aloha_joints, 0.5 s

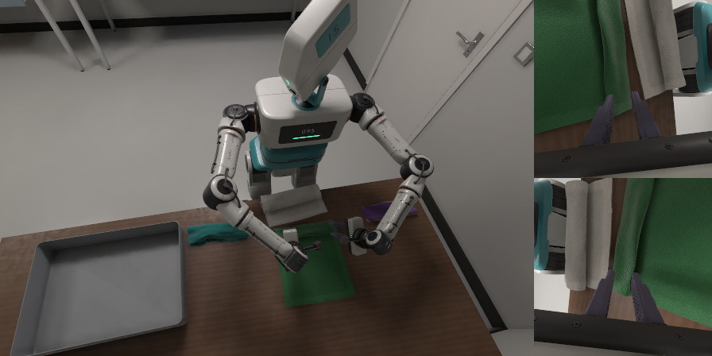R joints 96 20 -116 71 133 -86 -47, 421 -92 873, -51 16 -84, 85 1 -52, 30. L joints 86 24 -99 72 120 -93 -40, 417 98 873, -52 -17 -84, -85 -1 53, 30. Torso joints 345. Base. Camera 718 -305 1888, -49 15 -86, 19 98 6
[1.510, 0.420, -1.733, 1.264, 2.097, -1.618, -0.705, 0.24, 1.669, 0.346, -2.018, 1.235, 2.320, -1.493, -0.818, 0.23, 0.345, 0.000, 0.000, 0.000]

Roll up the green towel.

[1.594, 0.557, -1.756, 1.661, 1.887, -1.400, -0.495, 0.27, 1.816, 0.453, -2.064, 1.625, 2.113, -1.217, -0.601, 0.26, 0.346, 0.000, 0.000, 0.000]
